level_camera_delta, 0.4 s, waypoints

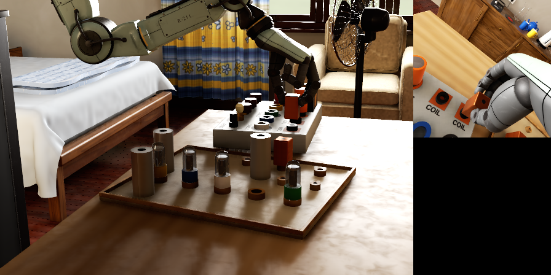R 190 308 1362, 1 100 0, 96 -1 -29, 25, tips 19 35 148, 31 80 150, 9 80 150, -13 52 67. Camera 433, -1 28 96, 100 2 0

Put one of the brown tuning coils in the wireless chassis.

R500508499500500498486t505542481i497479493m498478490r500500500
